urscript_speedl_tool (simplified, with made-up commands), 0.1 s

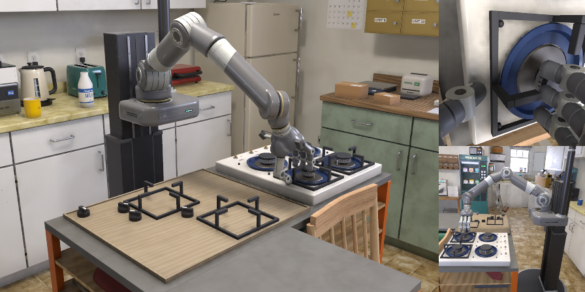R 255 561 1520, 32 89 32, 65 -45 61, 60, tips 0 -42 176, 30 39 178, 0 41 178, -30 39 178. Base. Camera 645, 0 30 96, 100 0 0

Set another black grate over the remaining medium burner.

speedl(in_tool([0.000, 0.040, -0.067, 0.00, 0.00, 0.00]), a=5)
rq_move(159)
set_thumb([0.000, 0.000, 0.000])
set_index([0.000, 0.000, 0.000])
set_middle([0.000, -0.012, 0.002])
set_ring([0.000, 0.000, 0.000])
set_base([0.000, 0.000, 0.00])
